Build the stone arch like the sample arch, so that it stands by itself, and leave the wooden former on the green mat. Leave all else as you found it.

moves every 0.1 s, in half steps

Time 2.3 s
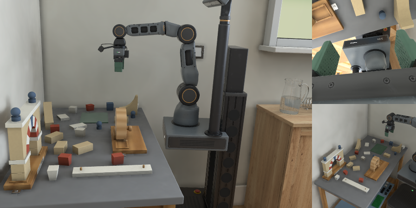C515 R454558638500600500496500600094e538508643

hold
R500496500
R500482500e500482500
R500466500e500464500
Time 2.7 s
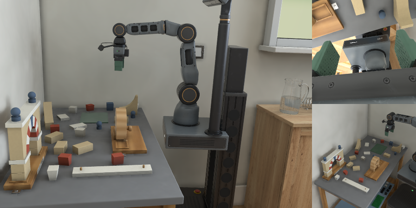C515 R454555638500600500496500600094e538507643

R500452500e500454500
R500448500e500456500
R500450500e500458500
R500456500e500458500
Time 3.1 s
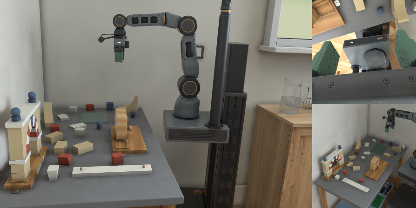C515 R454545638500600500496500600094e538497643

R500458500e500458500
R500458500e500458500
R500464500e500458500
R500480500e500466500
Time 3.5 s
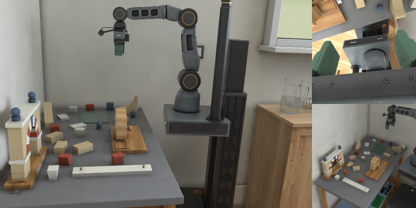C515 R454537638500600500496500600094e538489643

hold
hold
hold
hold
hold
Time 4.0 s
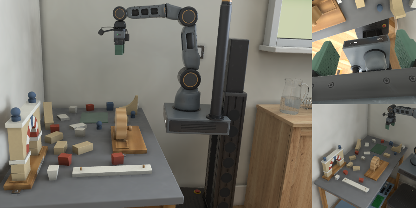C515 R454537638500600500496500600094e538487643

B496500501
B486500504
B473500508
B460500513
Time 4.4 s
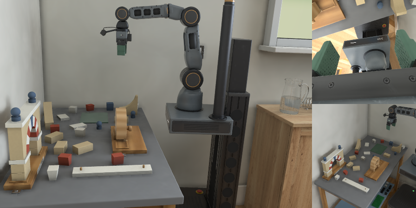C515 R459537637500600500495500600094e543487643

B449499516
B441499519
B436499519
B435499518
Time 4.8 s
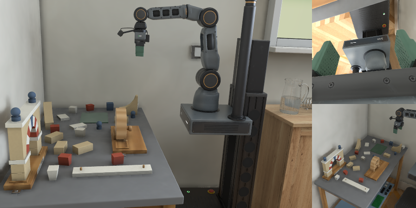C515 R483537634500600500490500600094e567487643

B437499518
B442499517
B451499514
B462499511
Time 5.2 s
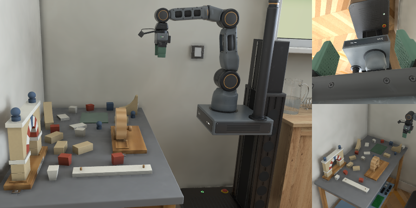C515 R509537631500600500485500599094e591487645

B475500506
B488500502
B499500505
B504500514
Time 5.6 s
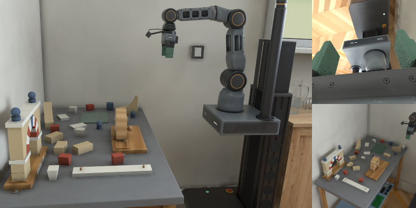C515 R515537630500600500484500599094e598487646

B506500526
B508500537
B510500548
R498500499 B512500557
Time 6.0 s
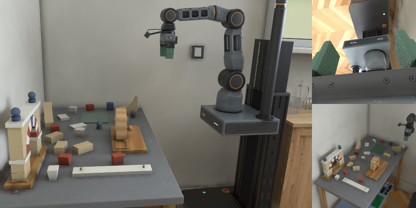C515 R514537620500600500474500597094e595487643

B514501565
R500500497 B515501571
B516501576
B517501580
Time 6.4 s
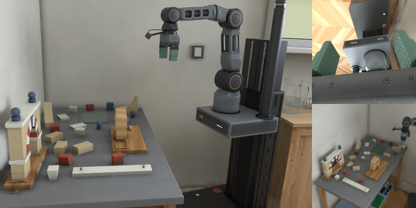C515 R516537597500600500456500590094e591487636

B518501583
B518501584
B518501583
B517501580
